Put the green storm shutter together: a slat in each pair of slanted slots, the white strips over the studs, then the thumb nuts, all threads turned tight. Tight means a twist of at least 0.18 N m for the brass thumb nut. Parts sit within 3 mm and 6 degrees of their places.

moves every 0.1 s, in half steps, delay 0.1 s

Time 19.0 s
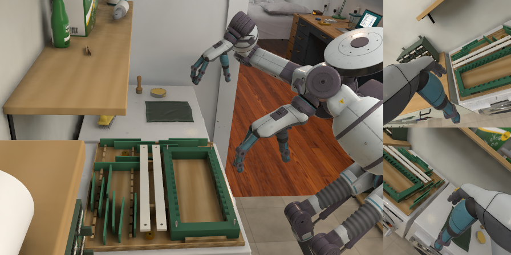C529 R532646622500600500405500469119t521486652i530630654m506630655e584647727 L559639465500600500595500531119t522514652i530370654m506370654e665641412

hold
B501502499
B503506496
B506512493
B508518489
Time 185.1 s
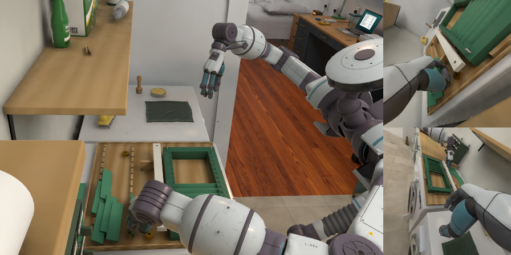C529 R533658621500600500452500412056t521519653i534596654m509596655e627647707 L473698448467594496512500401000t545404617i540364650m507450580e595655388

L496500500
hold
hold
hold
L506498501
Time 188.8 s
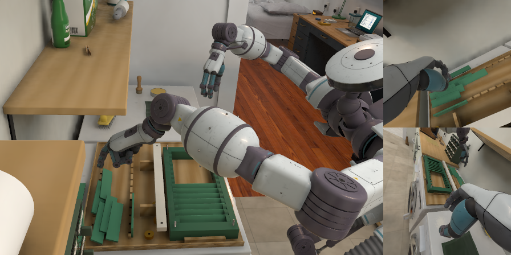C529 R533658621500600500452500412056t521519653i534596654m509596655e627647707 L465665482498599513599500513000t545404617i540364650m507450580e581625404

L500556500e501520494
L500554500e500516496
L502554500
L500554500
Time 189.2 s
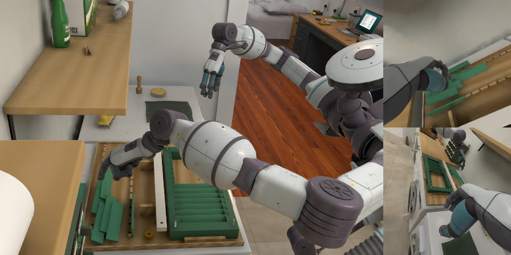C529 R533658621500600500452500412056t521519653i534596654m509596655e627647707 L465677482498599513599500513000t545404617i540364650m507450580e581629403

L500554500
L500550500
L500542500e500512498
L500524500e500502500
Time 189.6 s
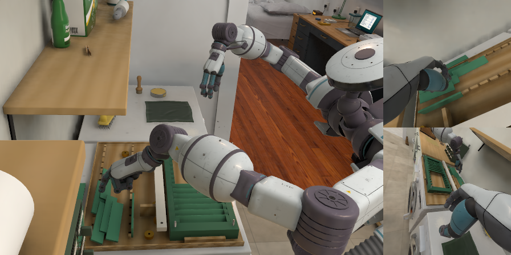C529 R533658621500600500452500412056t521519653i534596654m509596655e627647707 L465688482498599513599500513000t545404617i540364650m507450580e581635402

Le500500500
L502500500
hold
hold
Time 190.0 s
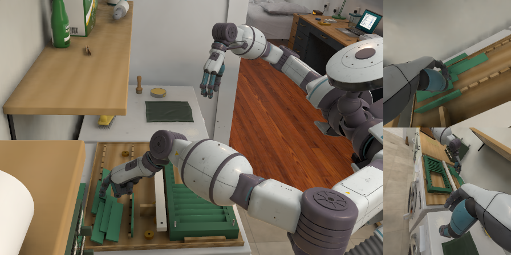C529 R533658621500600500452500412056t521519653i534596654m509596655e627646707 L465691482498599513599500513000t545404617i540364650m507450580e581636402

Re494512499 L498490500496506500500
L500480502492514501500
L501474510488522501500
L502470516484526502500
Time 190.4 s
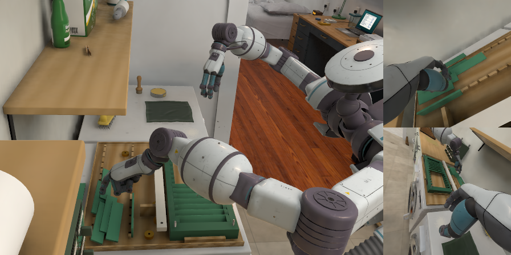C529 R533658621500600500452500412056t521519653i534596654m509596655e626648707 L465689482498600509600501506000t545404617i540364650m507450580e580636402

L505480527484528502500
L506490535484530502500
L505498541484530500500
L505500543484528500500e483486522
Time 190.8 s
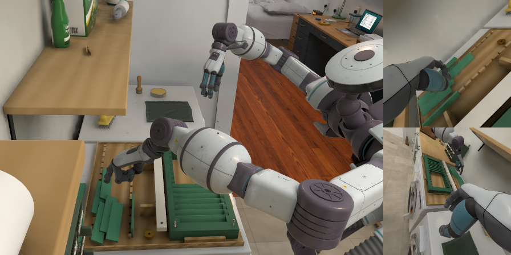C529 R533658621500600500452500412056t521519653i534596654m509596655e626648707 L466685488498600497599502484000t545404617i540364650m507450580e578633405

Re500500500 L505504539484528502500e483486522
L506510533486526502500e486494518
L505518525490518501500
L504532517494510499500
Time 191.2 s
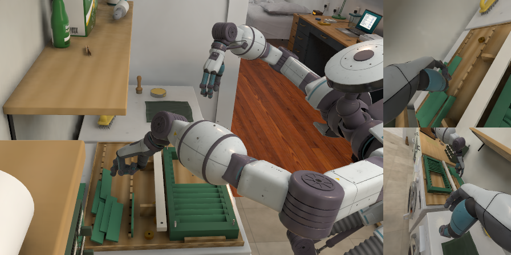C529 R533658621500600500452500412056t521519653i534596654m509596655e626648707 L467686496495599486593500464000t545404617i540364650m507450580e575630410

L499536508
L500536502
L500524500
hold
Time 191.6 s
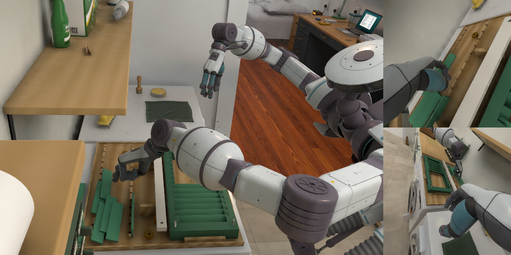C529 R533658621500600500452500412056t521519653i534596654m509596655e626648707 L467694497495599484592499462000t545404617i540364650m507450580e573634411

hold
hold
hold
L500508502502502500500
L498516504
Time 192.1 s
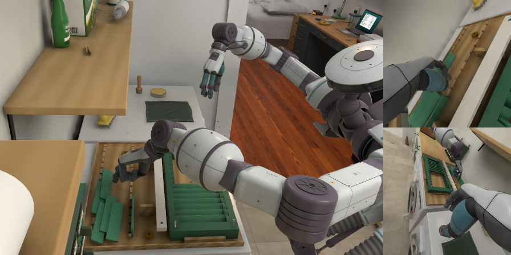C529 R533658621500600500452500412056t521519653i534596654m509596655e626648707 L467694497495599485592499462000t545404617i540364650m507450580e573634411

L498520502500502500500
L500518502e500502500
L500512500
hold
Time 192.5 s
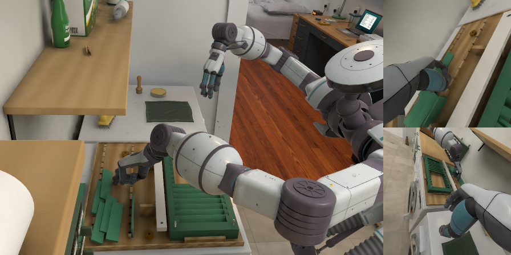C529 R533658621500600500452500412056t521519653i534596654m509596655e626648707 L467698498494599485592499460000t545404617i540364650m507450580e573636411

hold
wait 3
L500502500
hold
L500502500
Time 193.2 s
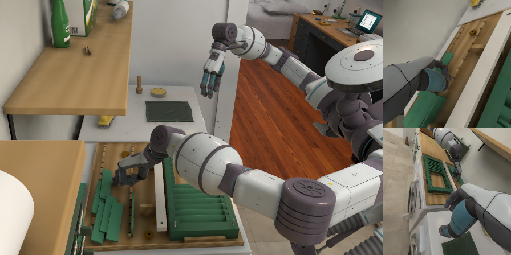C529 R533658621500600500452500412056t521519653i534596654m509596655e626648707 L467698498494599485592499460000t545404617i540364650m507450580e573636411

L500502500
hold
hold
hold
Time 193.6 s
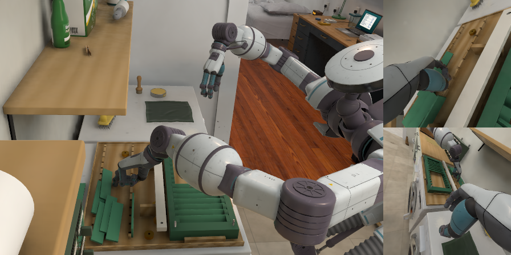C529 R533658621500600500452500412056t521519653i534596654m509596655e626648707 L467699498494599485592499460000t545404617i540364650m507450580e573636411

hold
L500502500
hold
L500502500
L500502500
Li500499500
L500502500
Li501500499
L500502500i501499499
Li501500499
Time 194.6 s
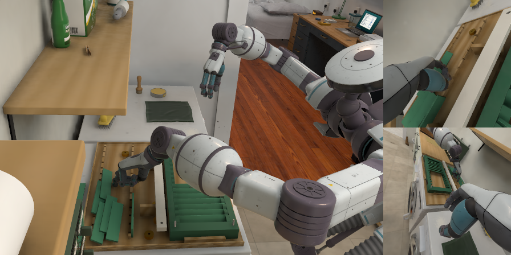C529 R533658621500600500452500412056t521519653i534596654m509596655e626648707 L467699498494599485592500460000t545404617i540364649m507450580e573637411

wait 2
Li500501501
Li500502501
hold
Li500501501
L496500500
L492500499
L490500499
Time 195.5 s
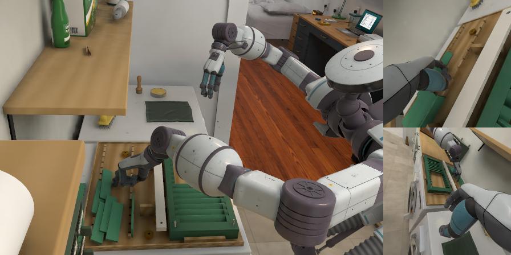C529 R533658621500600500452500412056t521519653i534596654m509596655e626648707 L467699498494599485592500460000t545404617i540364650m507450580e572637411

L490500499
L488500499
L488502499i500500499
L492502501
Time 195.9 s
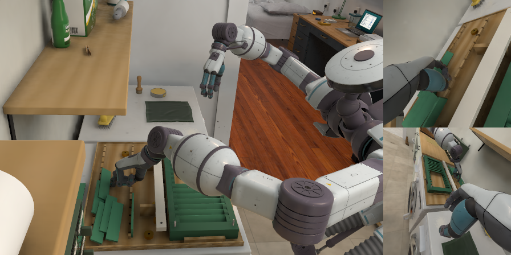C529 R533658621500600500452500412056t521519653i534596654m509596655e626648707 L464699497494599485592500460000t545404617i540364650m507450580e572637412

L500500500i500499499
hold
hold
hold
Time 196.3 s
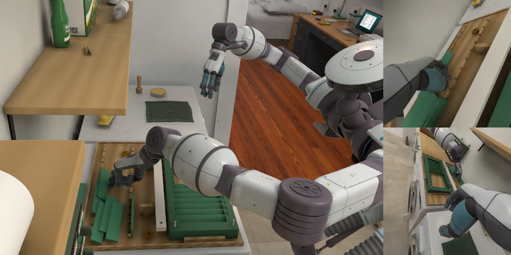C529 R533658621500600500452500412056t521519653i534596654m509596655e626648707 L464699497494599485592500460000t545404617i540364649m507450580e571637412

hold
hold
hold
hold
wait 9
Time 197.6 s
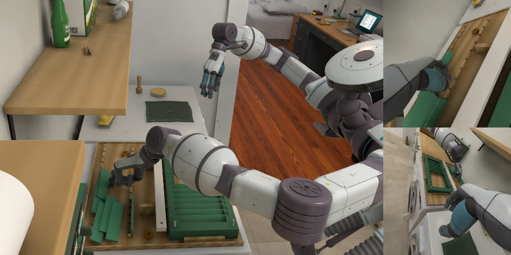C529 R533658621500600500452500412056t521519653i534596654m509596655e626648707 L464699497494599485592499460000t545404617i540364649m507450580e571637412

hold
hold
hold
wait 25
L504496502
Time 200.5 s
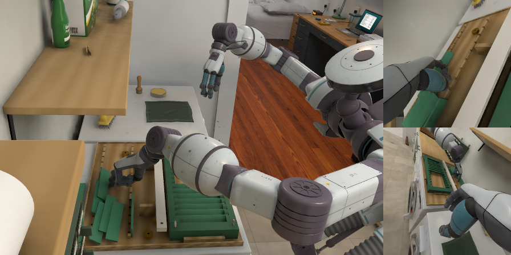C529 R533658621500600500452500412056t521519653i534596654m509596655e626648707 L464699497494599485592499460000t545404617i540364649m507450580e571637412

L508486503
L506468501
L502454500
L500452500500506500500
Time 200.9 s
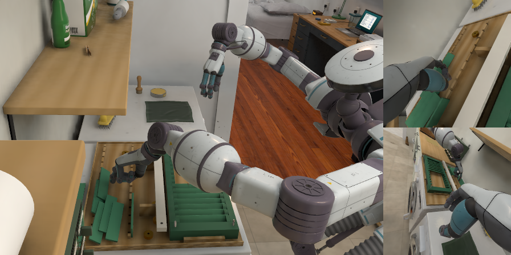C529 R533658621500600500452500412056t521519653i534596654m509596655e626648707 L465694497494599485592500460000t545404617i540364649m507450580e572636412

L500456496502516502500
L492466481502524504500e516492482
L484476462501532506500
L478490449501534506500
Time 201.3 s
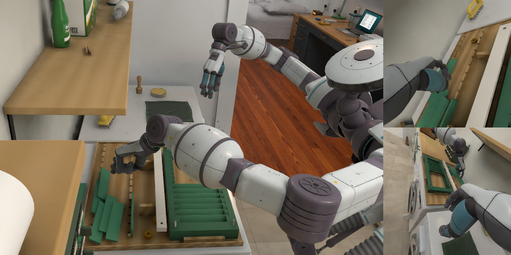C529 R533658621500600500452500412056t521519653i534596654m509596655e626648707 L464685495490599487585502448000t545404617i540364649m507450580e574633410

L475502443503534506500
L471502440503536506500
L473502438501536506500
L473502438501534506500
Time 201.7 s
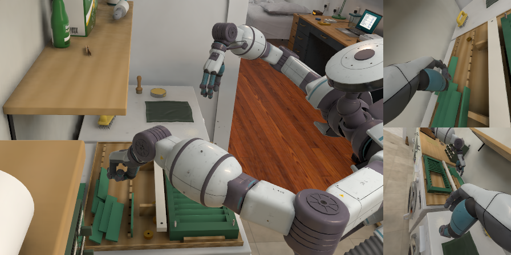C529 R533658621500600500452500412056t521519653i534596654m509596655e627647707 L458685483482598492568507427000t545404617i540364649m507450580e578639405

L473502440501534506500
L473504442501536506500
L474506447501534506500e489526511
L479516457502526504500e486518512
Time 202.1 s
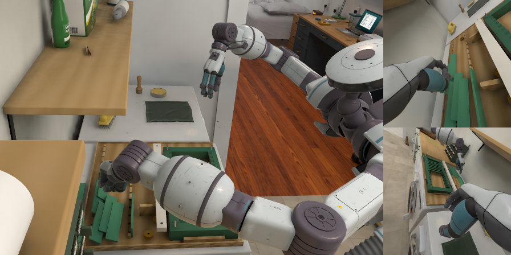C529 R533658621500600500452500412056t521519653i534596654m509596655e627647707 L452685470476597499546511412000t545404617i540364649m507450580e578647404

L484524470500518502500
L490534483
L495536493
L498524498
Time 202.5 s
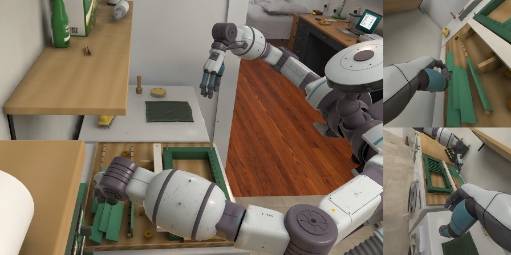C529 R533658621500600500452500412056t521519653i534596654m509596655e626648707 L449691465475597503536512407000t545404617i540364649m507450580e575652406

L498508500
L500500502500500502500
hold
hold
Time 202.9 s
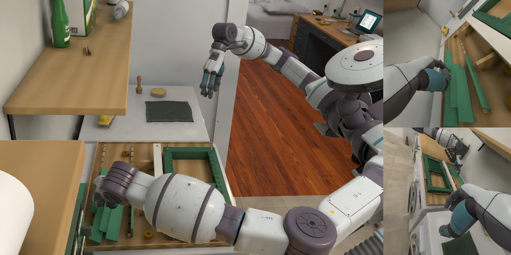C529 R533658621500600500452500412056t521519653i534596654m509596655e626648707 L449693465474596502536512407000t545404617i540364649m507450580e575654406

hold
L496508502500502500500
L493516505
L493518505500502500500
L496516502
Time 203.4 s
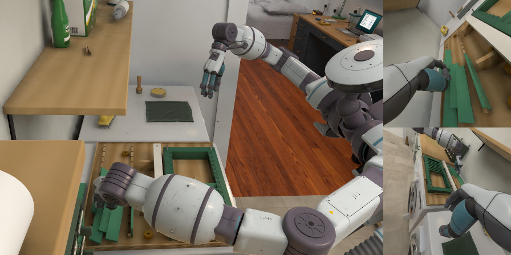C529 R533658621500600500452500412056t521519653i534596654m509596655e626648707 L448695465474596503535512407000t545404617i540364649m507450580e575655407

L500514500
L502512498
L500506498
L500502500
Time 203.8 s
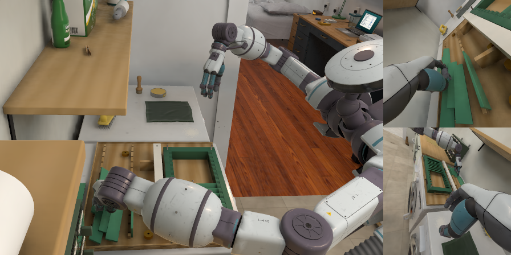C529 R533658621500600500452500412056t521519653i534596654m509596655e626648707 L447698465474596503535512407000t545404617i540364649m507450580e574656408

hold
hold
L500500500
L500500504
L499500510
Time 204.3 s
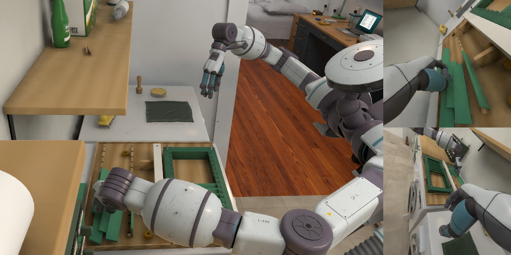C529 R533658621500600500452500412056t521519653i534596654m509596655e626648707 L447698466474596503535512407000t545404617i540364649m507450580e574657408

L499500512
L499500512
L499500512
L499500512
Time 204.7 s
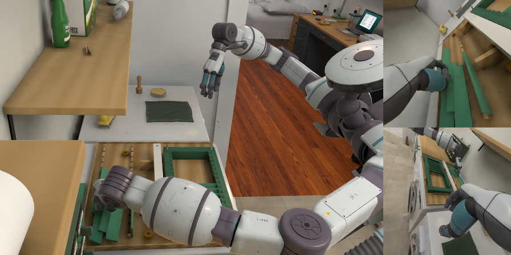C529 R533658621500600500452500412056t521519653i534596654m509596655e626648707 L447698468474596503535512407000t545404617i540364649m507450580e574657408

L499500512e496492503
L499500512
L499500512
L499502510
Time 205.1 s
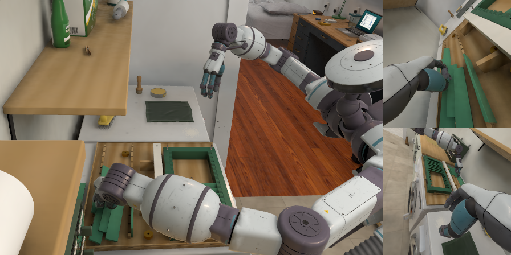C529 R533658621500600500452500412056t521519653i534596654m509596655e626648707 L447698470474596502535512407000t545404617i540364649m507450580e573656409

L499502510
L499500512
L499500512
L499500510
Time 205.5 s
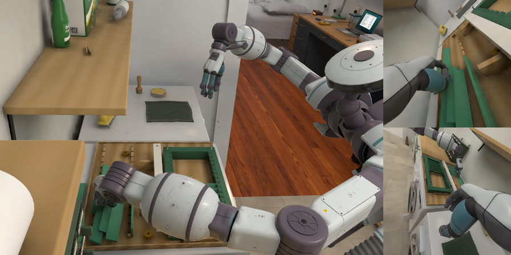C529 R533658621500600500452500412056t521519653i534596654m509596655e626648707 L447698473474596503535512407000t545404617i540364649m507450580e572656410

L499500510
L499500512
L499500512
L499502512
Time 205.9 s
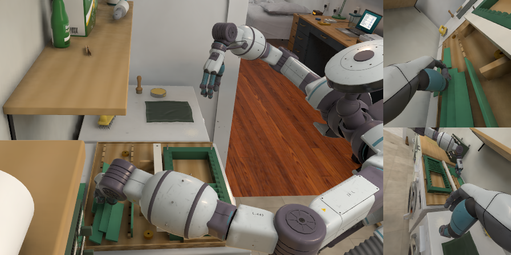C529 R533658621500600500452500412056t521519653i534596654m509596655e626648707 L446698475474596503535512407000t545404617i540364649m507450580e571656411

L499502512
L499500510
L499500506
Li500500501
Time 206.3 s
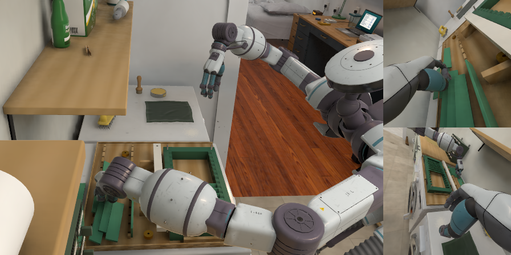C529 R533658621500600500452500412056t521519653i534596654m509596655e626648707 L446698477474596503535512407000t545404617i540364649m507450580e571656412

hold
hold
L500498500
L502490498i500499499
